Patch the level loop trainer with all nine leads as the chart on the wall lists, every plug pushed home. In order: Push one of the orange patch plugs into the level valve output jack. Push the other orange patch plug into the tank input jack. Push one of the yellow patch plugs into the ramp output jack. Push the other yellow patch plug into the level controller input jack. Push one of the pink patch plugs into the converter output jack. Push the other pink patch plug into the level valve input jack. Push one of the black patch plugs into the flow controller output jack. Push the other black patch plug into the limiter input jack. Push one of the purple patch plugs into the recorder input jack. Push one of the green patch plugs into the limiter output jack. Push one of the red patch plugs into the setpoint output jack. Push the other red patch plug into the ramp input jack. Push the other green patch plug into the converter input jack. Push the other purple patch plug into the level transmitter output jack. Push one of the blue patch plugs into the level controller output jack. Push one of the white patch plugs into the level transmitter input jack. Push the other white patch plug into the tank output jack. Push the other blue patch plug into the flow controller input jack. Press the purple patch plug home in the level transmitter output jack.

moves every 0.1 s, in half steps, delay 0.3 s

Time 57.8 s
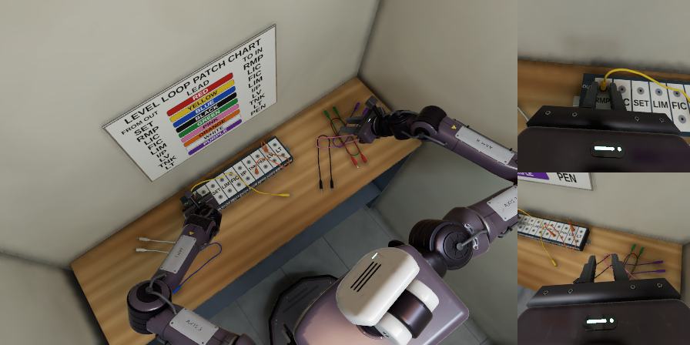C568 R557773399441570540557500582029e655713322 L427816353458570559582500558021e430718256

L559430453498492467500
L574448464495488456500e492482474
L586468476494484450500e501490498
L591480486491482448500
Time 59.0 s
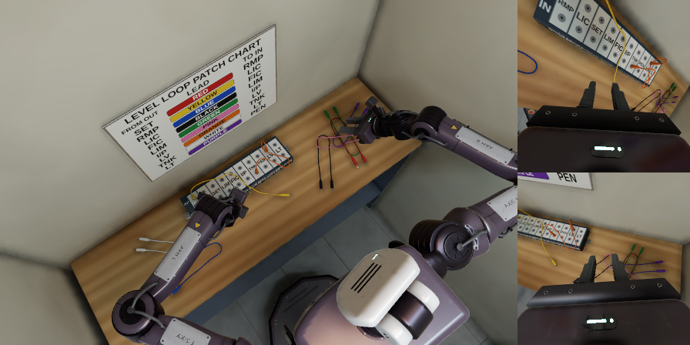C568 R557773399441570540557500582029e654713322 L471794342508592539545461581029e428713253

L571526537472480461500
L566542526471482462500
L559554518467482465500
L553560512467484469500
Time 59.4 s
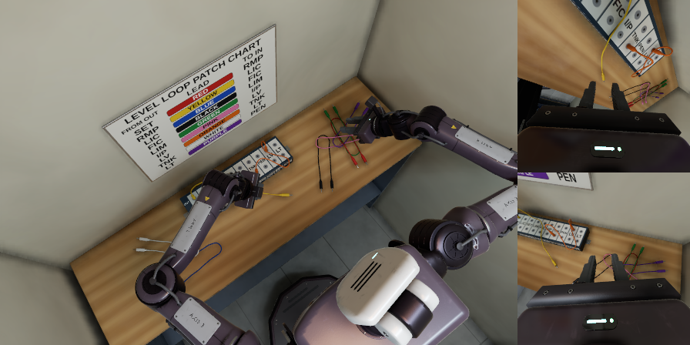C568 R557773399441570540557500582029e654713322 L486796351531591526522466591029e437718268

L548560509471486474500
L534544506482490483500
L517524503492496493500
L505512499497498498500
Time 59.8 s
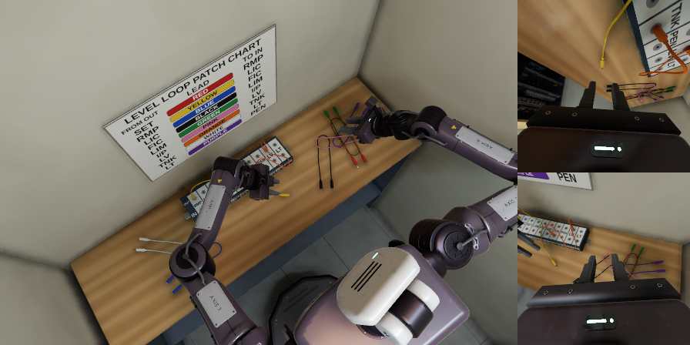C568 R557773399441570540557500582029e654713322 L502808357555583508501490600029e453727281

L502504497
hold
hold
hold
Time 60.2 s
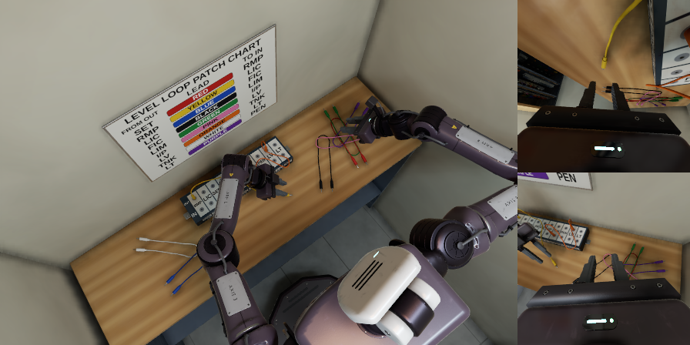C568 R557773399441570540557500582029e655713322 L508815359561579502496500600029e465730287

hold
hold
hold
hold
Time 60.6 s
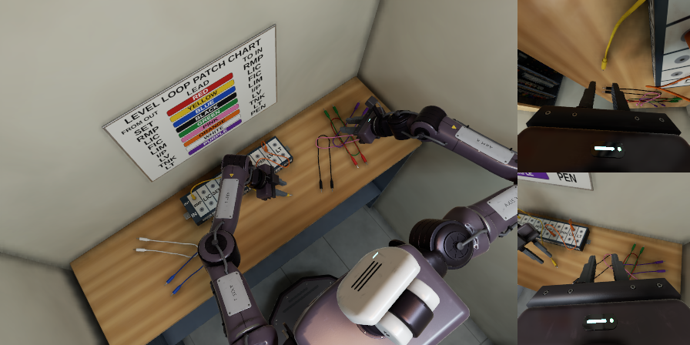C568 R557773399441570540557500582029e654713322 L508815359561579503496500600029e466730287

hold
hold
L500498493
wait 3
L501506494500502507493
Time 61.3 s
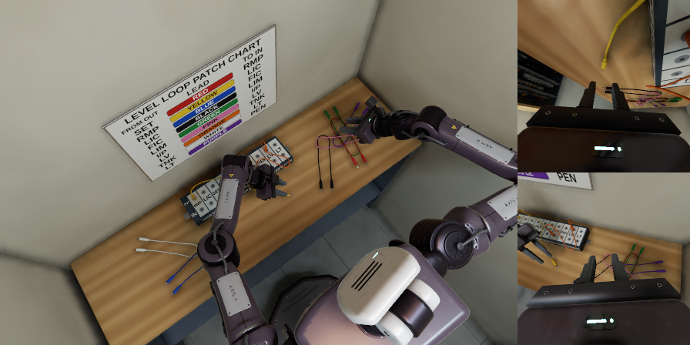C568 R557773399441570540557500582029e654713322 L508815359561579503496500600029e465730287

L502516492500502512500
L502526492499502513500
L501536494499502513500
L500540496501502510500
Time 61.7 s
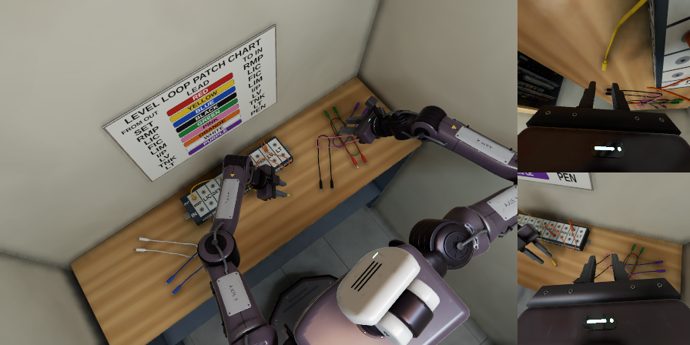C568 R557773399441570540557500582029e654713322 L508816359560580502496500600029e465730287

L501538494
L500528493
L499518495499500502500
hold
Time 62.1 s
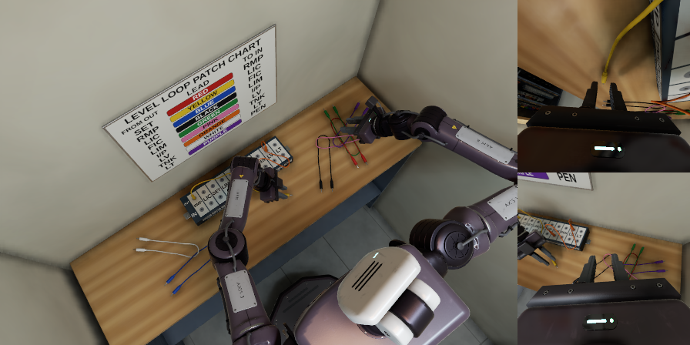C568 R557773399441570540557500582029e654713322 L508825358552585501498500600022e471732288

L501500494
hold
L500496493500500500478
hold
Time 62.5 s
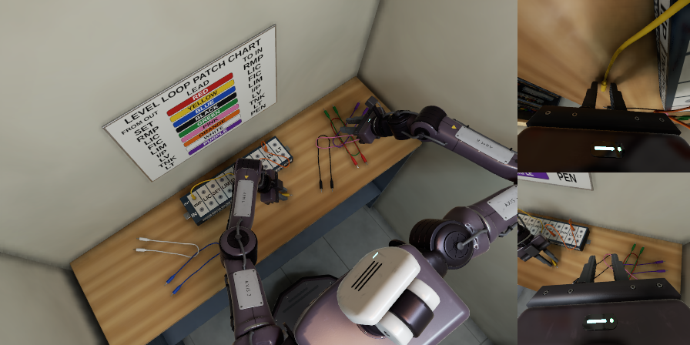C568 R557773399441570540557500582029e654713322 L508829358552586501498500600022e477734290

hold
L501498494
hold
hold
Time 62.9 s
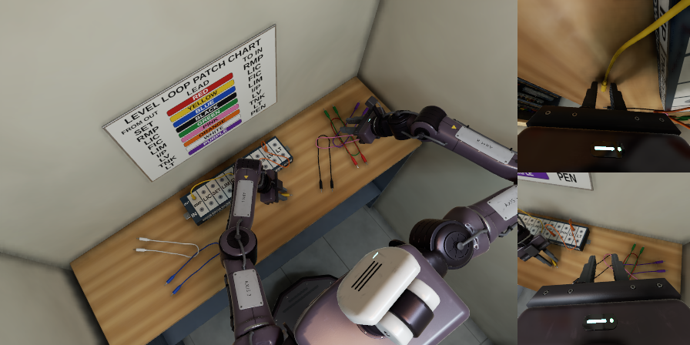C568 R557773399441570540557500582029e654713322 L508829358552586501498500600022e477734290

hold
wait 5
L502496492
hold
hold
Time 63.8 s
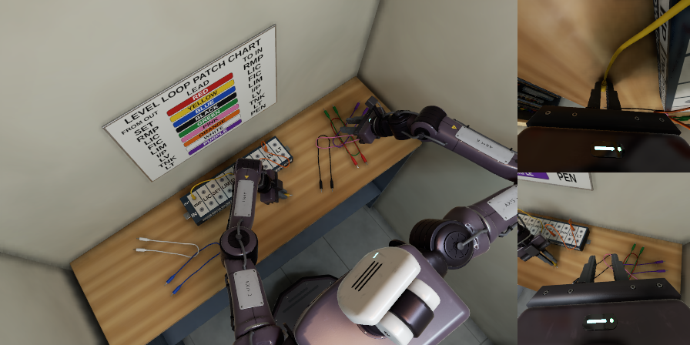C568 R557773399441570540557500582029e654713322 L508829358552586501498500600009e477734290

hold
L499484490
L499468486502500501500
L490458481509504505500
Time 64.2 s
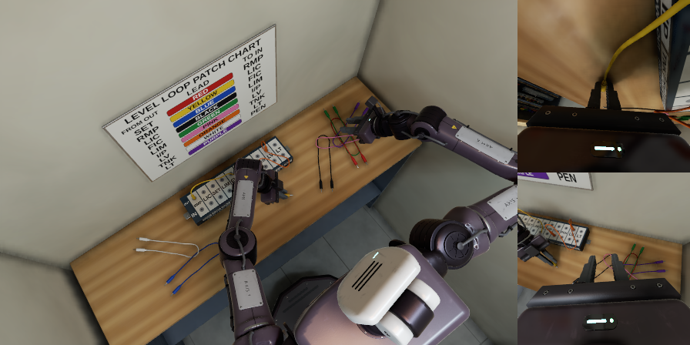C568 R557773399441570540557500582029e654713322 L508829358552586501498500600009e476734290

L483452477518508513500e414498457
L477448475524512518500e418494450
L473452471529516526500
L467462465535520532500
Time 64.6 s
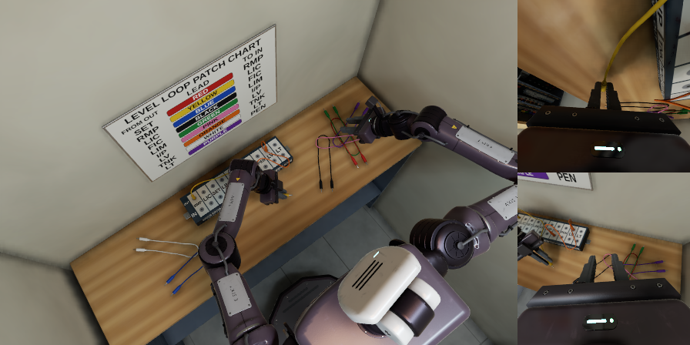C568 R557773399441570540557500582029e654713322 L507822356549587504500496600009e465733286

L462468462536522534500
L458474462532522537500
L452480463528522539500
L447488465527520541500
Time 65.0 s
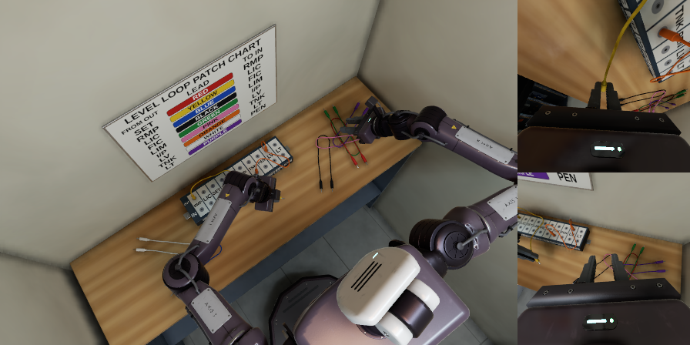C568 R557773399441570540557500582029e654712322 L499813350531593521516474595009e446730273

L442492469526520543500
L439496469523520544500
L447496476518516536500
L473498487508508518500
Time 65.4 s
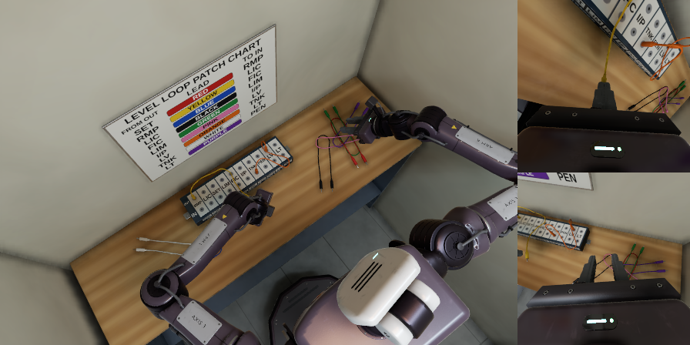C568 R557773399441570540557500582029e654712322 L488809343507592538540462583000e436725263

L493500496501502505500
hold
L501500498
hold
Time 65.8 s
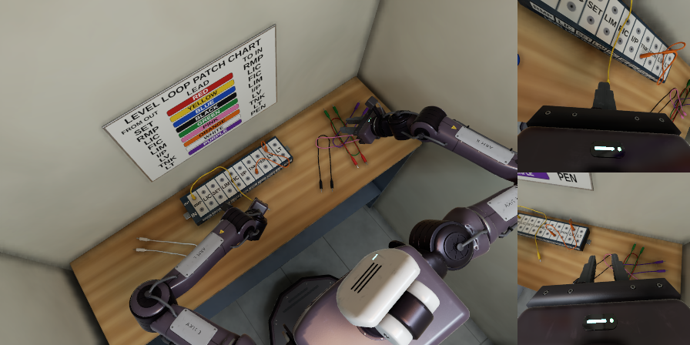C568 R557773399441570540557500582029e654712322 L479809339493587548556463575000e431722257

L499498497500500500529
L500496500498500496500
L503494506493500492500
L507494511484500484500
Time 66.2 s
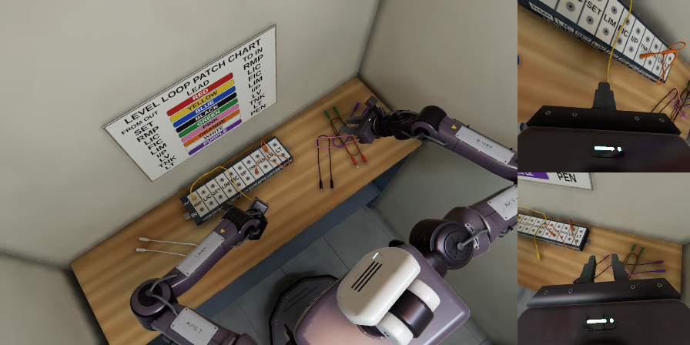C568 R557773399441570540557500582029e654712322 L480809339492587548556464575000e431722257

L510494515475498476500
L513498514470498471500
L512500511469498470500
L510504510466498471500
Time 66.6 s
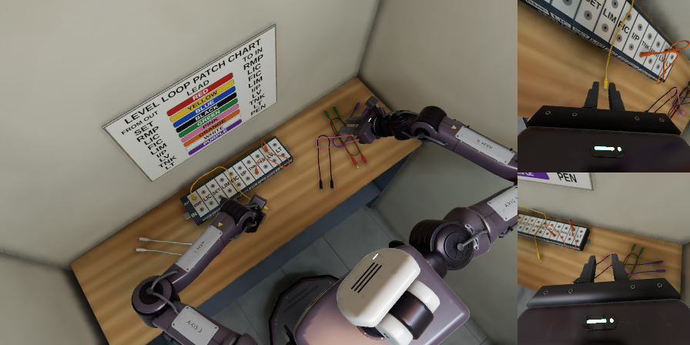C568 R557773399441570540557500582029e654712322 L481808341500592540553466578025e432722259

L510504510466498471500
L513506510468498472500
L512508507467500474500
L511510504469500478500
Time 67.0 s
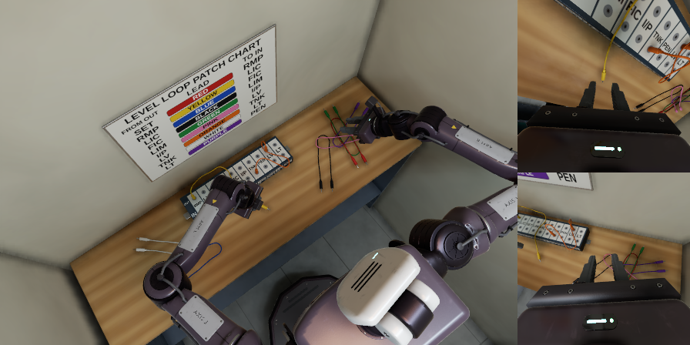C568 R557773399441570540557500582029e654712322 L483809345521597516545476586029e438722267

L508508502475498483500e576490565
L504510498477498487500e589488563
L502512497479498488500e612500562
L503516499485498489500e613516549
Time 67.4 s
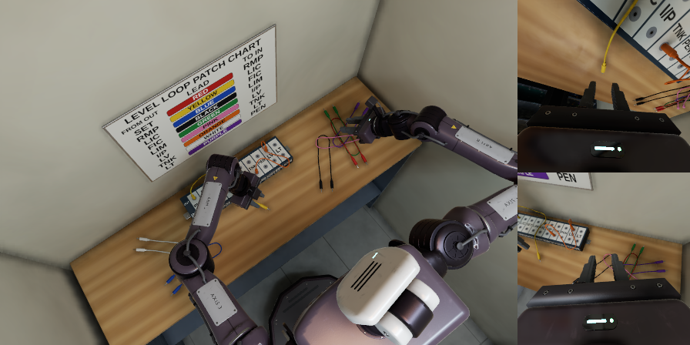C568 R557773399441570540557500582029e654712322 L486811347538592493541490591029e451723280

L501508505492500493500e590522529
L501500503
L500500496
hold
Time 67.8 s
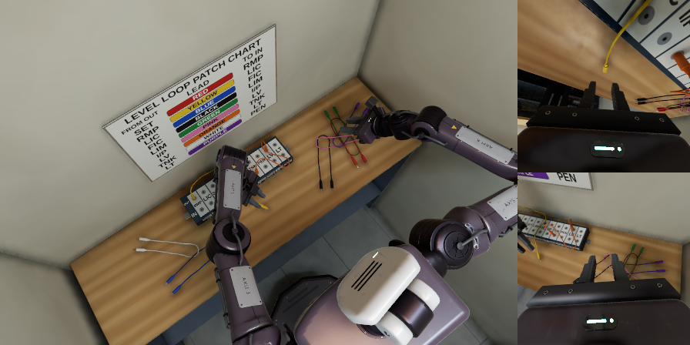C568 R557773399441570540557500582029e655712322 L487815348546587481540500592029e471723292

hold
hold
hold
hold
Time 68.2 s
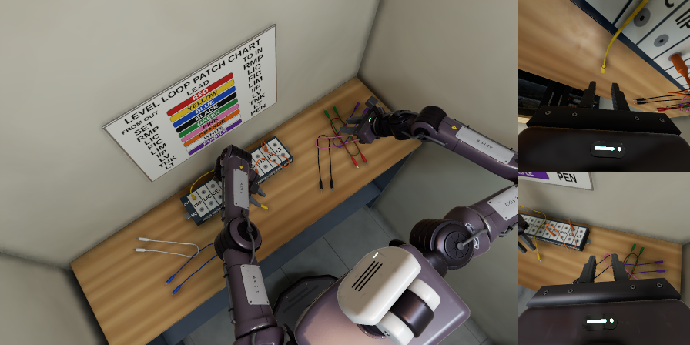C568 R557773399441570540557500582029e654712322 L487815349546586480540500592029e477724293

hold
hold
L504508489504500509493e481496496
L508518486508502518500e458494489
L507524488508504518500e458494485
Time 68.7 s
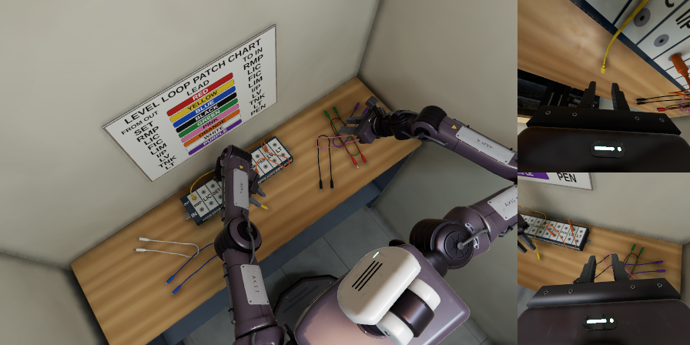C568 R557773399441570540557500582029e654712322 L487815349546586480540500592029e477724293

L506532490507504516500
L506536490507502511500
L504536493503500506500
L500528496
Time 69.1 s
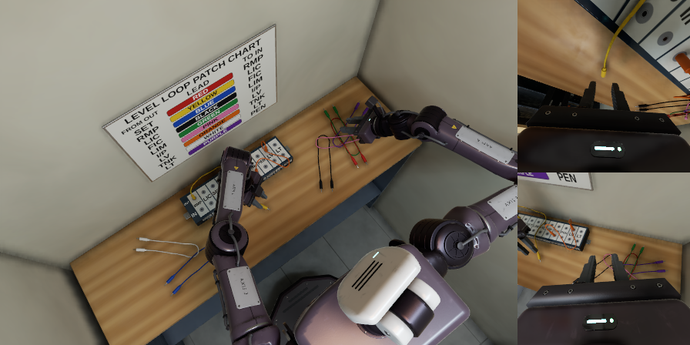C568 R557773399441570540557500582029e654712322 L488818348539591483541500591029e469723291

L502518497502500501500
hold
hold
hold
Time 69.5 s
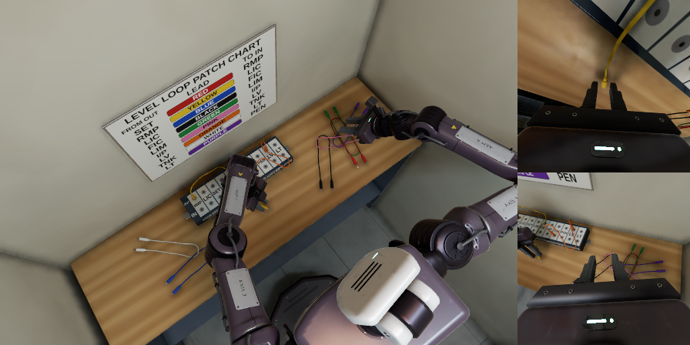C568 R557773399441570540557500582029e654712322 L489826347532594485542500591022e470727290

L499498495500500500478
hold
L501498494
hold
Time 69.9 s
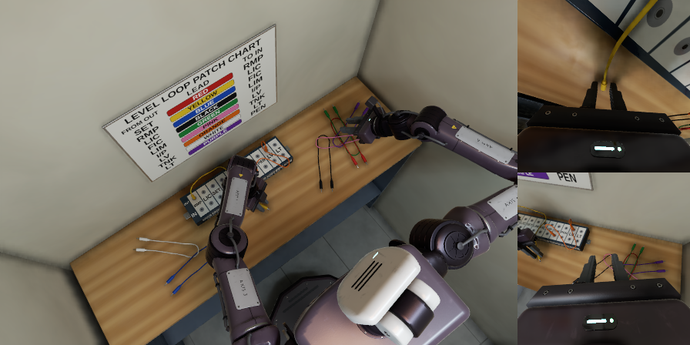C568 R557773399441570540557500582029e654712322 L489828347532594486542500591022e470727290

hold
hold
hold
hold
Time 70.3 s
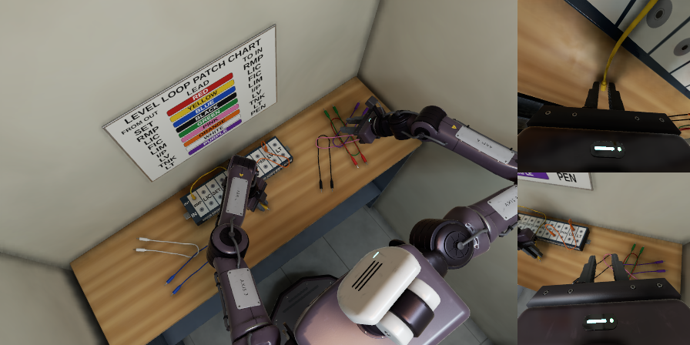C568 R557773399441570540557500582029e654712322 L489828347532594485542500591010e470727290

L499484490
L496468486502500501500
L492458482510502506500
L490452481518506513500e417482456
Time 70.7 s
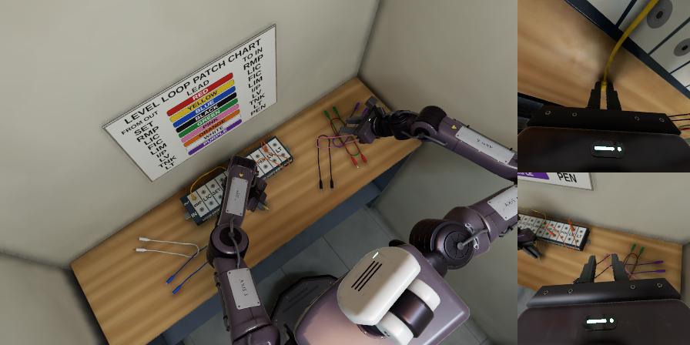C568 R557773399441570540557500582029e654712322 L489828347532594485542500591009e470727290

L484450479526510519500e419476449
L483458477530514524500e431474451
L482466476533516526500
L478472474534516529500
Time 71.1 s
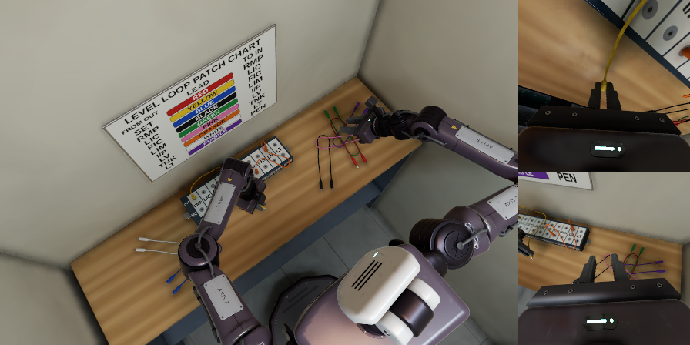C568 R557773399441570540557500582029e654712322 L486819344524597494545494589009e455723283

L469476473533514531500
L462482474530514531500
L458486476529514533500
L455492478528514535500
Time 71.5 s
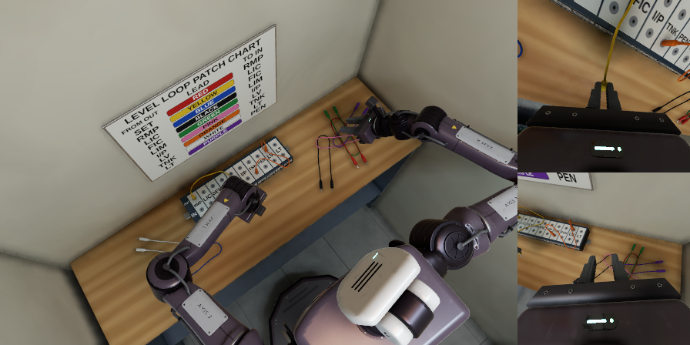C568 R557773399441570540557500582029e655712322 L481812339504598518557483580009e440717271

L453494482527512537500
L452496484526512538500e489490482
L451496485526512538500e492486486
L449496489524510539500
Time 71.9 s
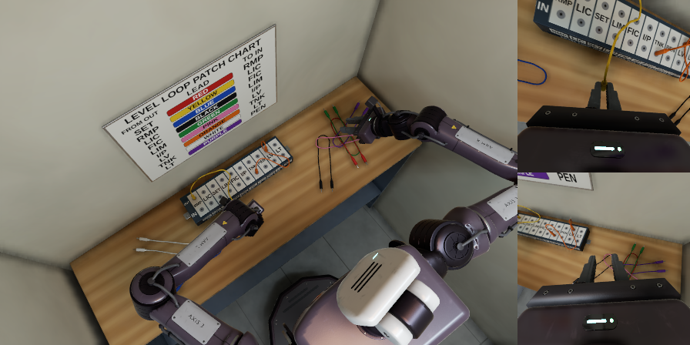C568 R557773399441570540557500582029e654712322 L472809335483590540570482569009e433714263

L446496494524508539500
L443494502522508538500
L449496508515506530500
L461496512508502514500
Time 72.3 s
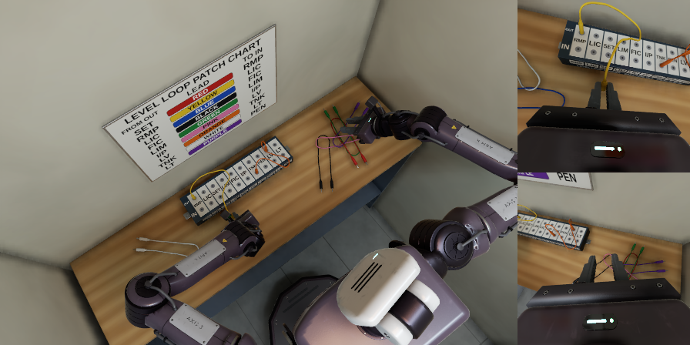C568 R557773399441570540557500582029e654713322 L461809333463573558579492561009e431711259

L476498509e500494500
L489500503e493508489
L497500498e495508493
L499498497e498502499
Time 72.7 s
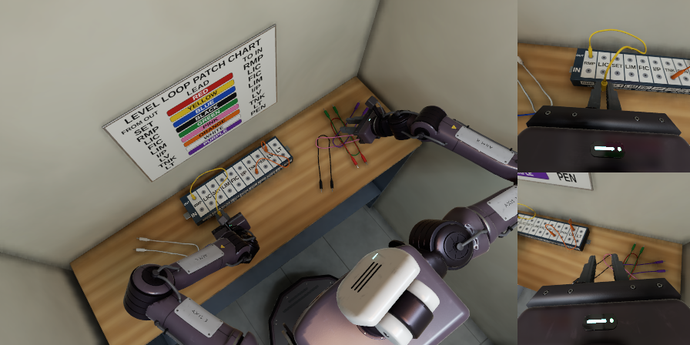C568 R557773399441570540557500582029e654712322 L451808336454560566582500558009e433706263

Le500502500
hold
hold
hold
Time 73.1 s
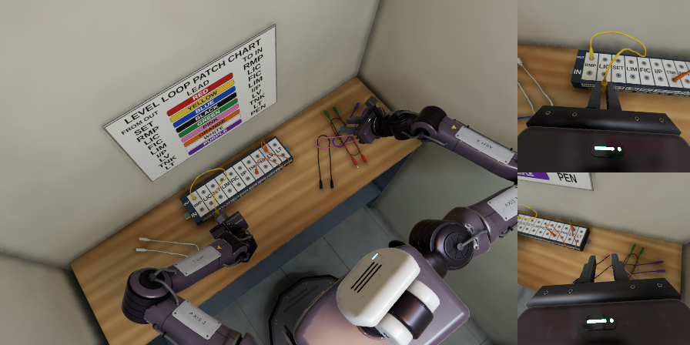C568 R557773399441570540557500582029e654712322 L450808336454560565582500558009e432707261

hold
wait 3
L486502520e499512497
L469506542501500503500e494530490
L463510548e497538489
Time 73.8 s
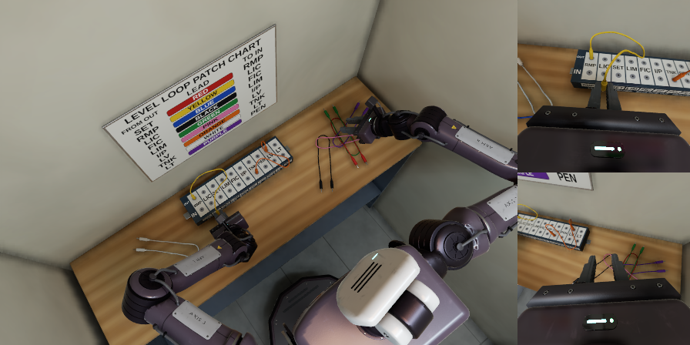C568 R557773399441570540557500582029e654712322 L450808336454560565582500558009e432707261

L466514543e501536494
L474514529e503524499
L488512514
L498510503
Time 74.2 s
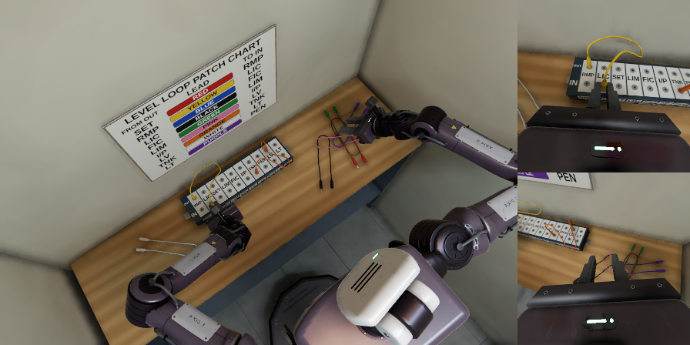C568 R557773399441570540557500582029e654713322 L445810344453560565581501558009e431712259

L499508497
L499508497
L499510497e501514498
L500512496e500518496
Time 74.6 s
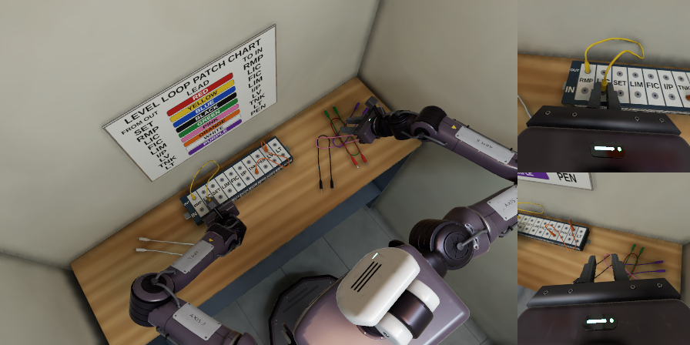C568 R557773399441570540557500582029e654712322 L442813348453559565582501558009e432716260

L500512496e502520497
L500510496
hold
hold
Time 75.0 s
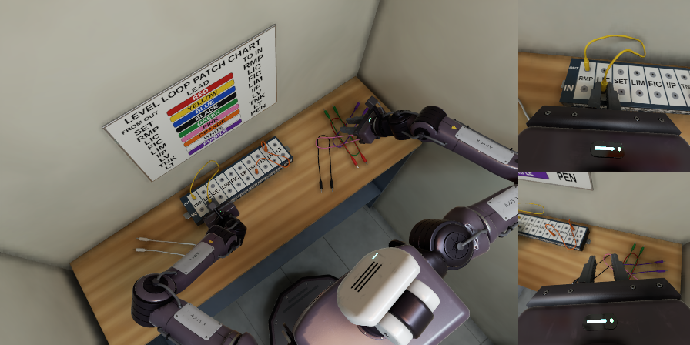C568 R557773399441570540557500582029e654712322 L442815348453559566582500558009e432718259

L501510494
L501514494
L501514494
hold
hold
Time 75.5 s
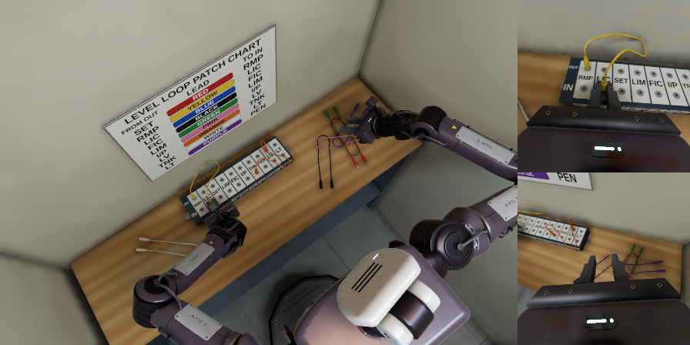C568 R557773399441570540557500582029e654712322 L442816348453559566581500558009e432719259

L501516494
L502520492
L502524492
L502522492
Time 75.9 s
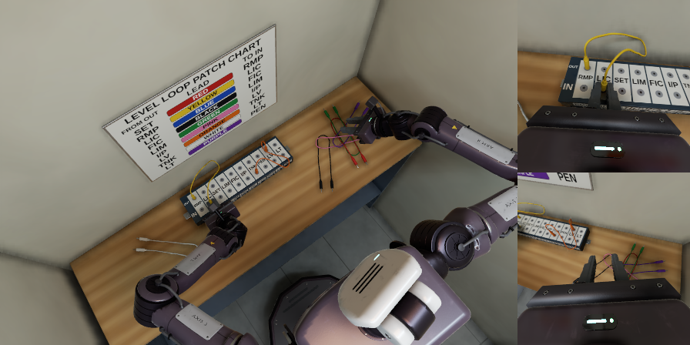C568 R557773399441570540557500582029e654712323 L442816348452558566581500558009e432720260

L503520490
hold
L502522492
L501520494
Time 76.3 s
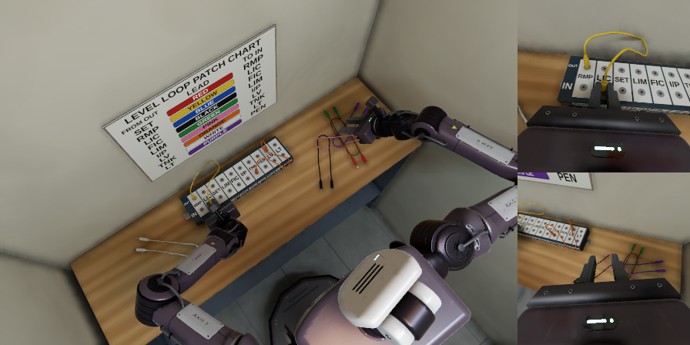C568 R557773399441570540557500582029e654712323 L442817348452557566581500558009e433720260

L500512496
L500504496
L500502496
hold
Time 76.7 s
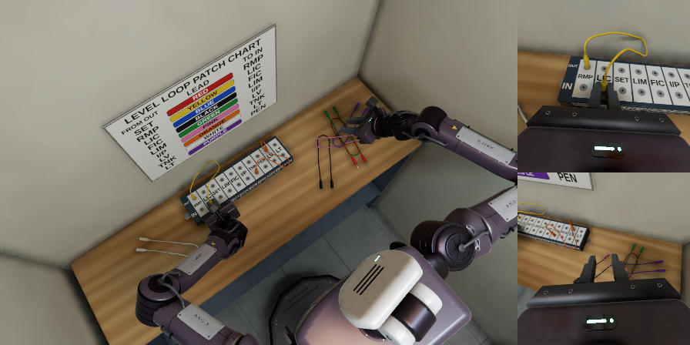C568 R557773398441570540557500582029e654712323 L442817348452557567581500558009e433721260

hold
hold
R510500506502498492500 L502500497
R524504518503496483500 L501498498500500500511
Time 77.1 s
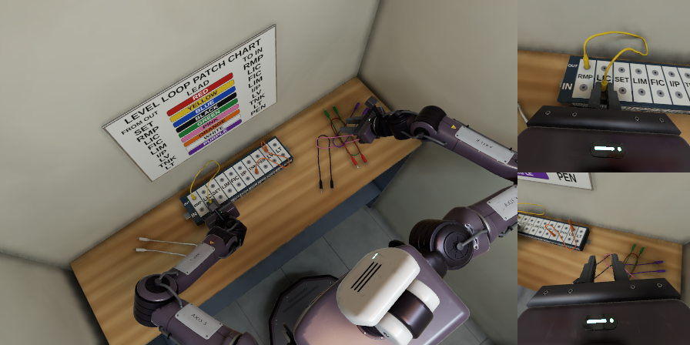C568 R557773399441570540557500582029e654712323 L442817349453559566581500558009e432720260

R537510528506492469500
R544516535509488457500 L502496497
R548522537507488451500 L506488490
R549528535504486449500 L512474479
